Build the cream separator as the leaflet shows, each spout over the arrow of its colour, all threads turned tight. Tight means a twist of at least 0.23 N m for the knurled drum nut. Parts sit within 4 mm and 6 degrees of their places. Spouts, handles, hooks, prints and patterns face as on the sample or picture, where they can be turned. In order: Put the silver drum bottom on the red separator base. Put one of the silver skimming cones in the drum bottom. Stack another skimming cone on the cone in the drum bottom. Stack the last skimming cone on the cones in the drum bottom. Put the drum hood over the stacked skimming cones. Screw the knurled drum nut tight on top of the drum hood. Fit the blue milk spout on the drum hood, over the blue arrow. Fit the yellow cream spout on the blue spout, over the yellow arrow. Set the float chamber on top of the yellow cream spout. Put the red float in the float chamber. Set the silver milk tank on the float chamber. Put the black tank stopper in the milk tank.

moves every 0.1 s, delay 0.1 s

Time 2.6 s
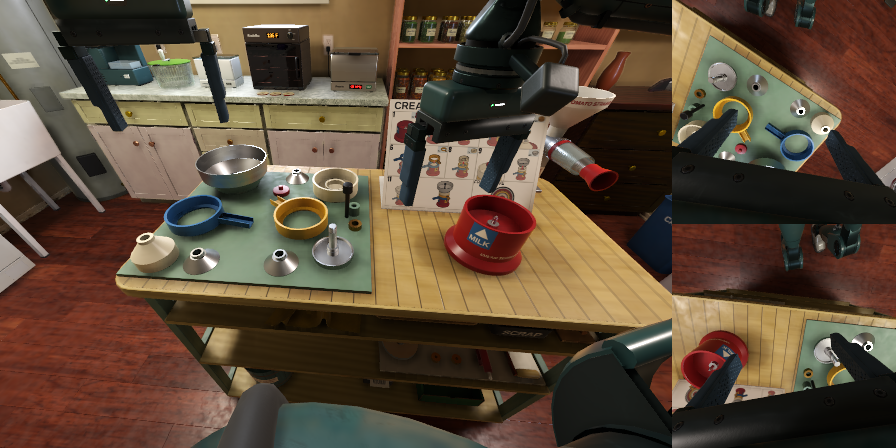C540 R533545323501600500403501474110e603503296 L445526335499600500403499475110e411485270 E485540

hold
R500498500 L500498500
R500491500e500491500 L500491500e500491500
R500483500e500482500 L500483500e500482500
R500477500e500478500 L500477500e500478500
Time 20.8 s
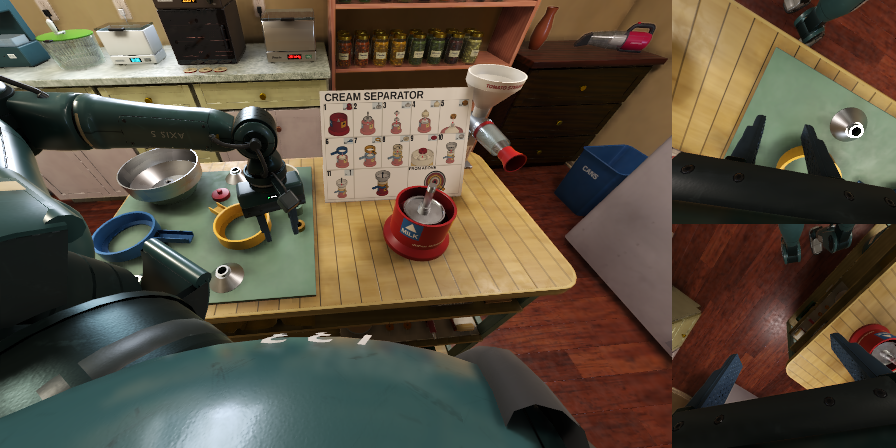C548 R587543271501600500414501551110e617501203 L466602338503600494406501465045e395533323 E531548

L452518487
L452518487500498501500
L456516487500497501500e476518448
L462514490501497501500
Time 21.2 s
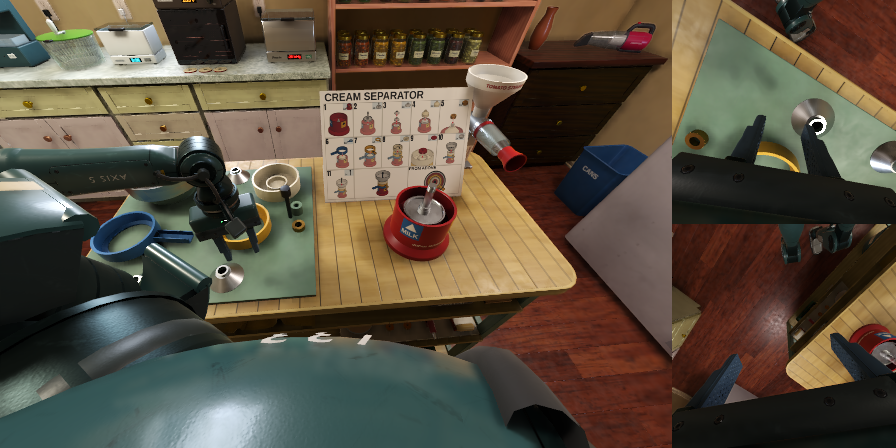C548 R587543271501600500414501551110e617501203 L445610332502600495408500461045e380542301 E531548

L471511493
L480507495500499500500
L490503497500499500500
L497501499
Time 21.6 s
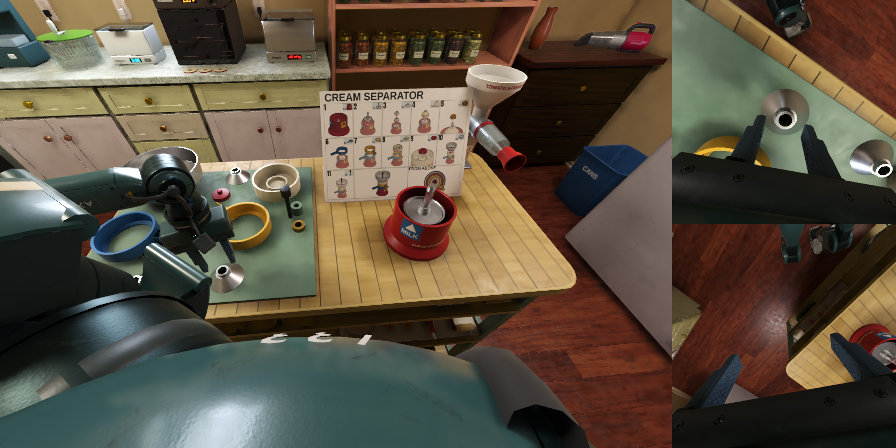C548 R587543271501600500414501551110e616501203 L433615329502600495409500459045e375547285 E531548

hold
hold
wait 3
L501500500
hold
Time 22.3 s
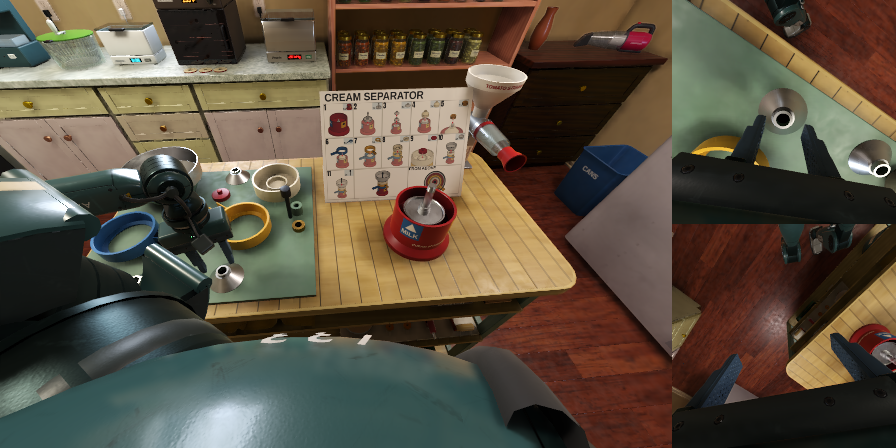C548 R587543271501600500414501551110e616501203 L433615329502600495409500459045e375547284 E531548

hold
hold
L500506500
L499512500
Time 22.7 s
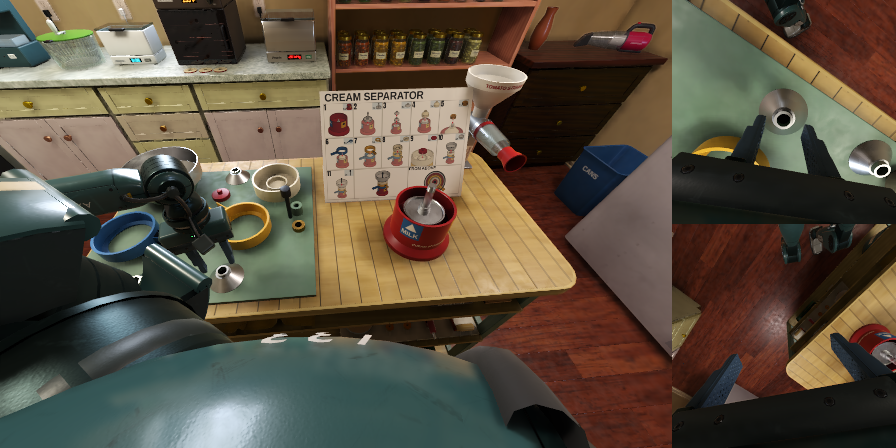C548 R587543271501600500414501551110e616501203 L433615329502600495409500459045e375547285 E531548

L499515500
L500514501e500492507
L500511500e501493507
L500508500
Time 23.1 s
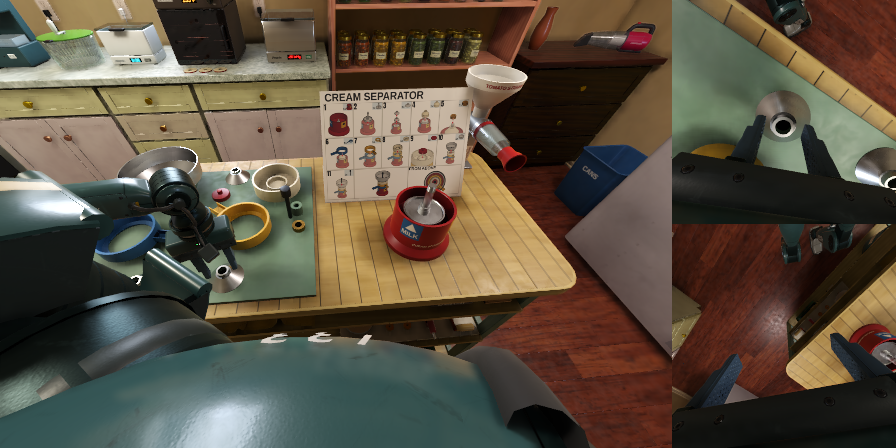C548 R587543271501600500414501551110e617501203 L433621329502600495409500459045e375545287 E531548

hold
hold
L500500500500500500460
L500500500500500500460
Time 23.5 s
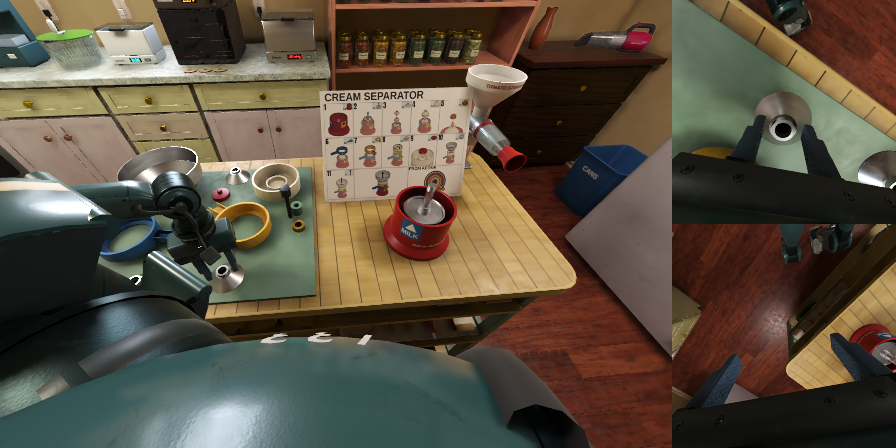C548 R587543271501600500414501551110e616501203 L433623329502600495409500459045e375544288 E531548

L500500500500500500460
hold
hold
hold
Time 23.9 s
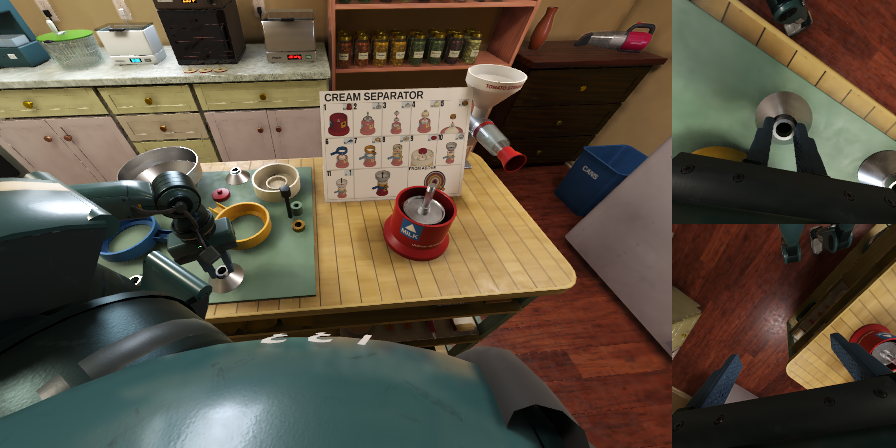C548 R587543271501600500414501551110e616501204 L433622329502600495409500459026e375544288 E531548

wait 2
L503492501
L509482503
L522475506
L535473509
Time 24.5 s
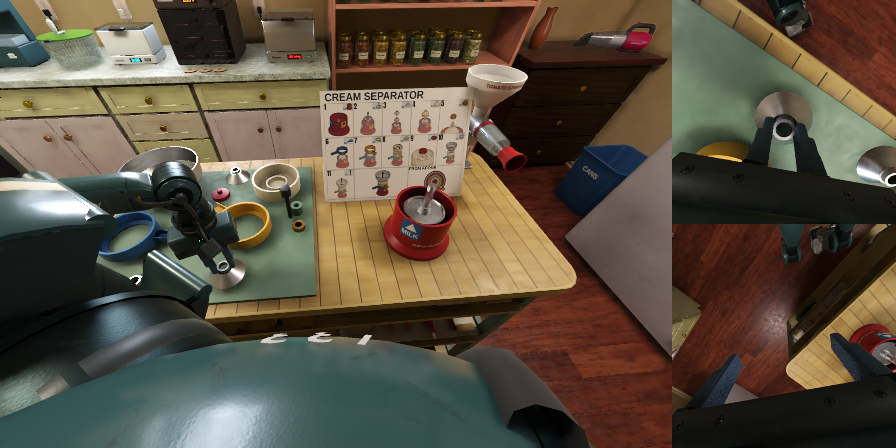C548 R587543271501600500414501551110e617501203 L436617330502600495409500459026e376544289 E531548

L544475513
L547479514
L548481514
L549482513
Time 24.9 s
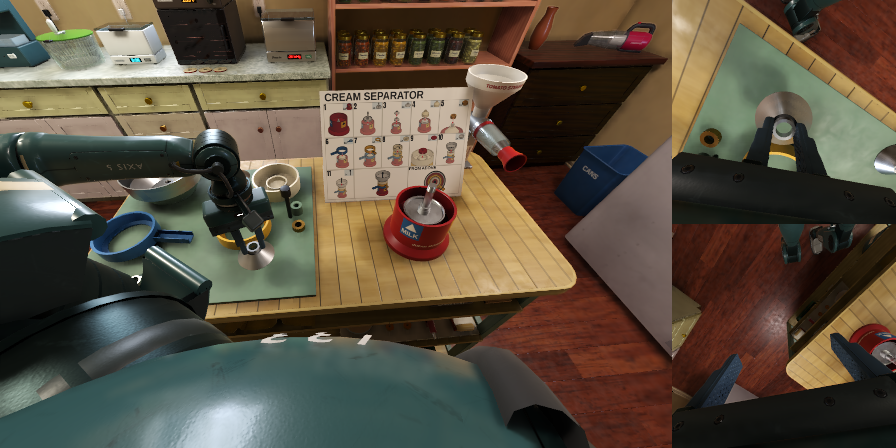C548 R587543271501600500414501551110e616501203 L455607335502600496409500459026e384540308 E531548

L550481514e540479544
L549482514
L549482514500500500500
L549482514
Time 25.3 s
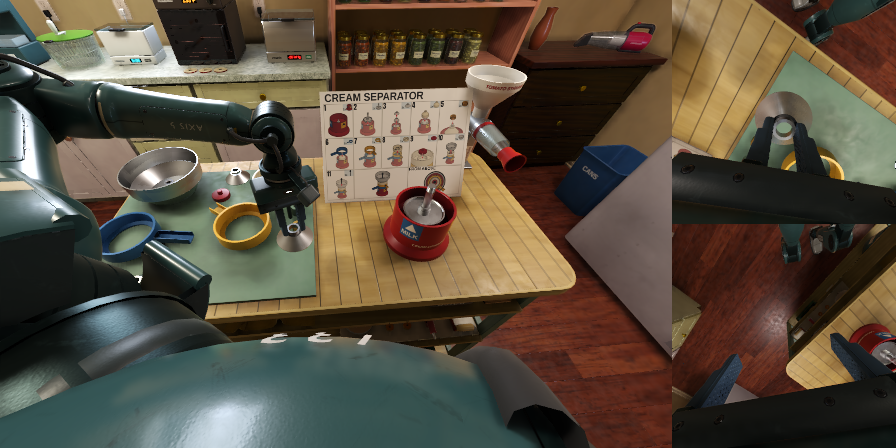C548 R587543271501600500414501551110e616501203 L477599341502600496409500459026e401532328 E531548

L549481514
L549482514
L549482514e549486516
L549482514e548487512
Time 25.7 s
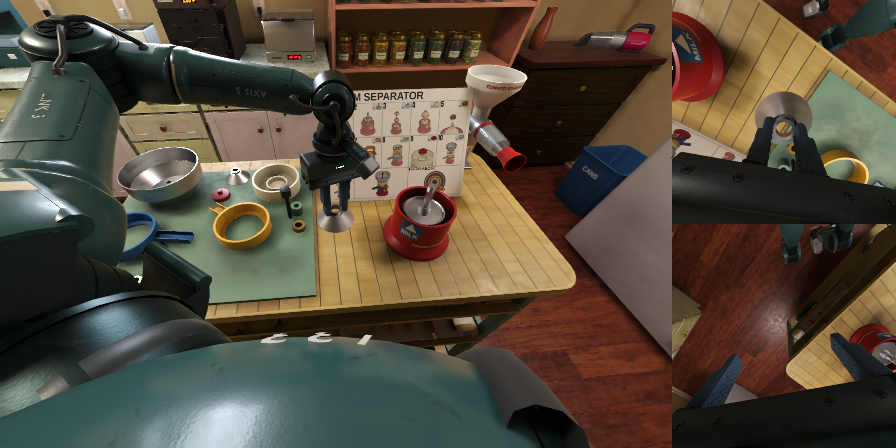C548 R587543271501600500414501551110e617501203 L496591346502600495409499459026e422526339 E531548

L549481514e547488508
L549482514
L549482514
L548482514
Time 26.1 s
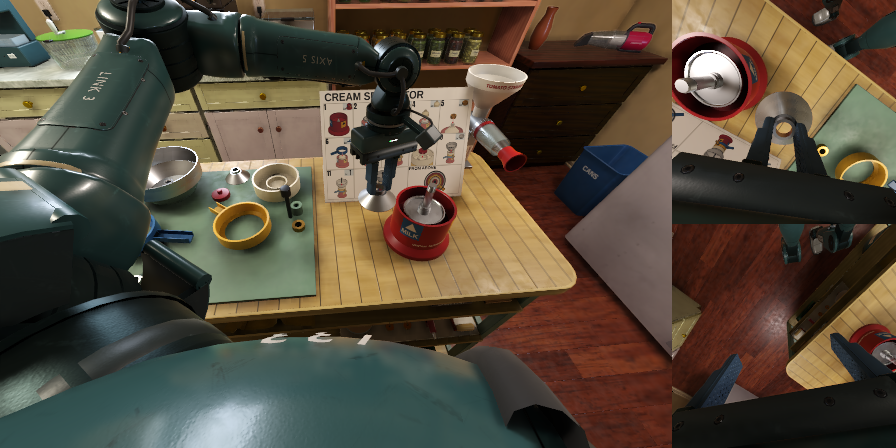C548 R587543271501600500414501551110e616501203 L521582353502600495409499459026e444520343 E531548

L548485515
L548490514
L543502513
L535513511
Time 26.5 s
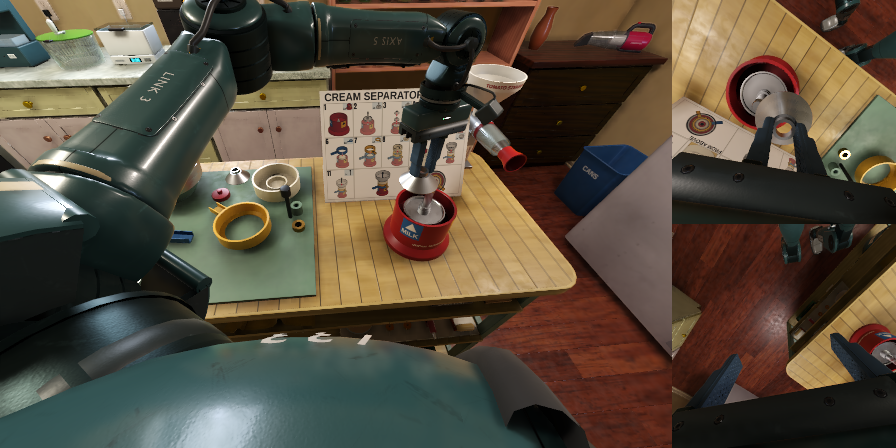C548 R587543271501600500414501551110e616501203 L542576359502600494409499459026e466519341 E531548

L520518507
L506517503
L500511501
L499504501501500500500
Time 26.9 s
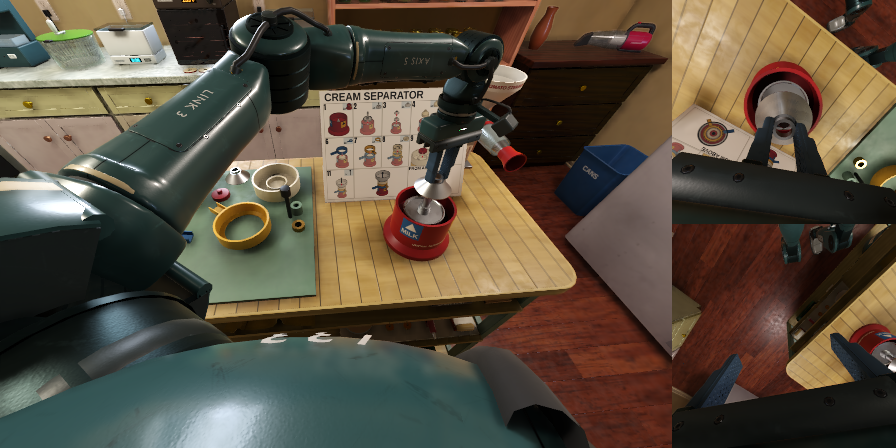C548 R587543271501600500414501551110e616501203 L549583361502600495409499459026e478524339 E531548

hold
hold
L499504500
L499507500
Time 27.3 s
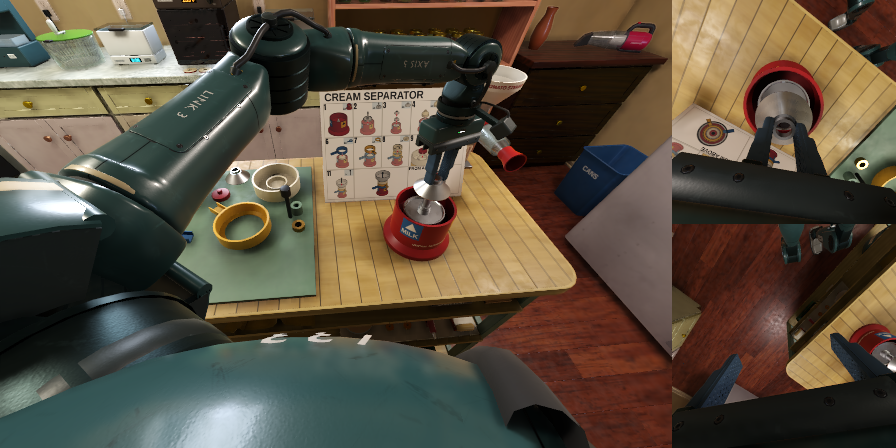C548 R587543271501600500414501551110e616501203 L549584361502600496409500459026e478525339 E531548

L499508500
L499508500
L500512500
L500516500
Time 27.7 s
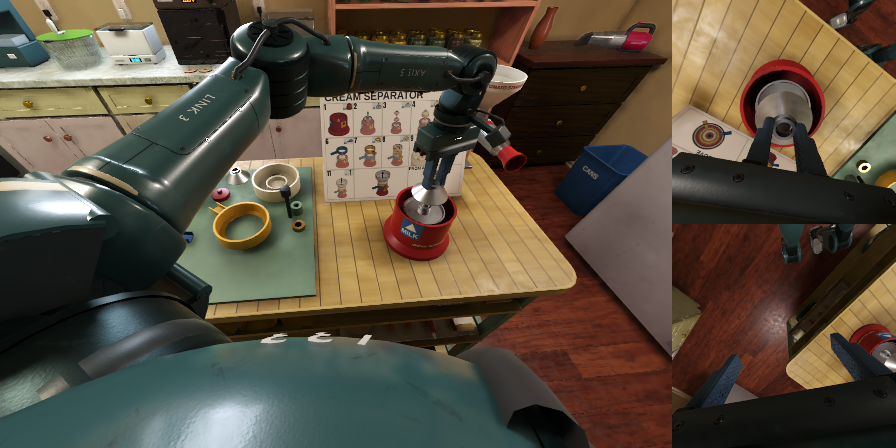C548 R587543271501600500414501551110e616501203 L549587361502600496409500459026e477526339 E531548

L500519500
L500520500
L500519500
L500517500
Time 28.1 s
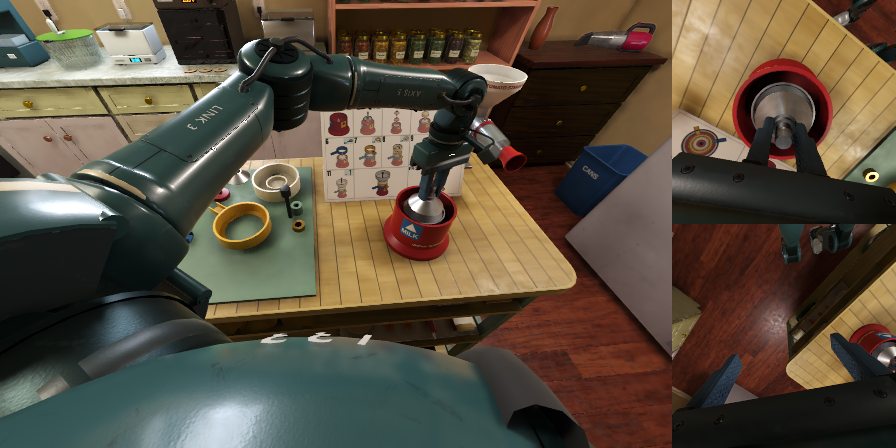C548 R587543271501600500414501551110e616501203 L549596361502600495409500459026e478530340 E531548

L500514500
L500508500
L500504500
hold
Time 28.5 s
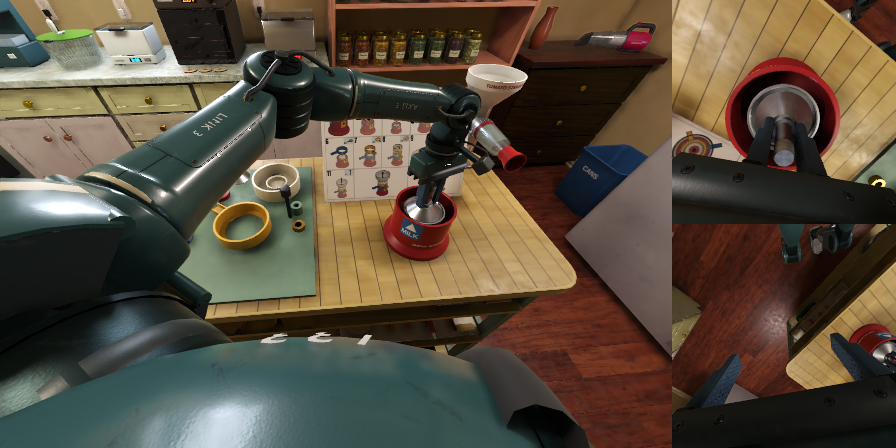C548 R587543271501600500414501551110e616501203 L549601362502600496409500459026e478533340 E531548

hold
L500500500500500500511
L500500500500500500515
L500499500
L500497500
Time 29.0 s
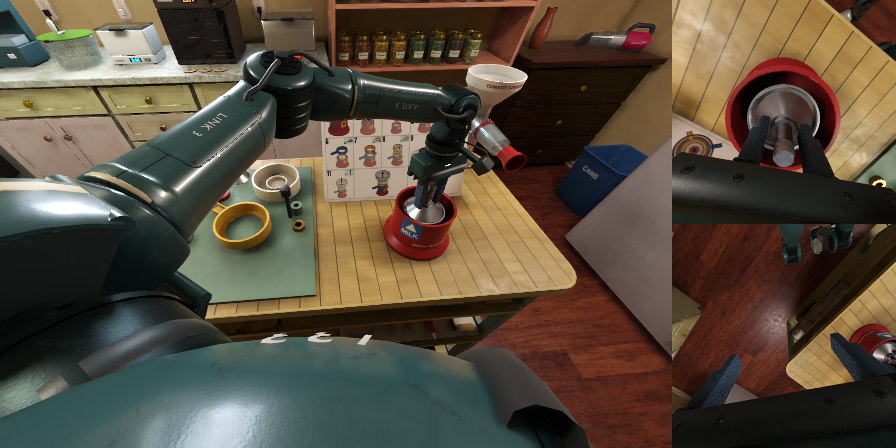C548 R587543271501600500414501551110e616501203 L549601361502600496409500459041e478533340 E531548

L500489500
L499478500e499486500
L496465502500498500500e494479500
L491459504499495499500e489479502
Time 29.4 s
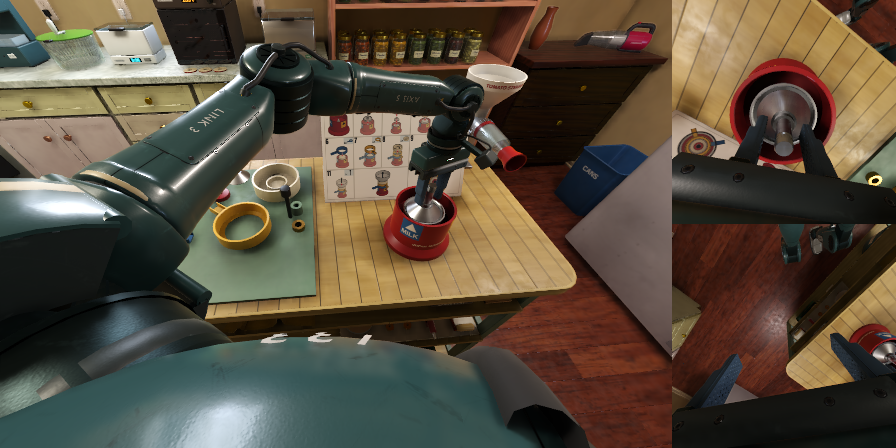C548 R587543271501600500414501551110e616501203 L549596361502600496409500459041e478531340 E531548

L481470508498489499500e479483504
L472485512497484499505e471492507
L468498513497482499500e468499508
L468505514497481498500e466502507
